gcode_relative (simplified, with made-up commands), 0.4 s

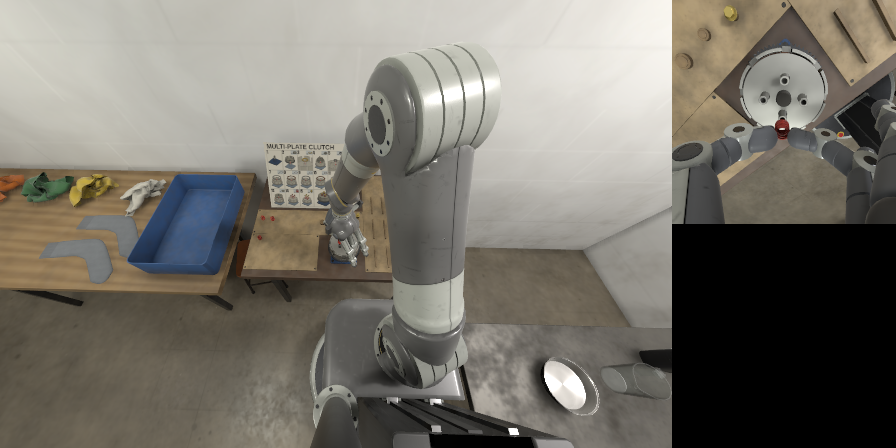R 420 152 133, 0 0 -100, -71 -70 0, 9, tips 0 -19 158, 30 101 173, 0 14 160, -30 100 174. Camera 10 158 874, 55 1 -84, 3 -100 0

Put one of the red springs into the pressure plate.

G91 G1 X-0.2 Y-0.6 Z-4.4 A0.0 B0.0 C0.0 S0.0
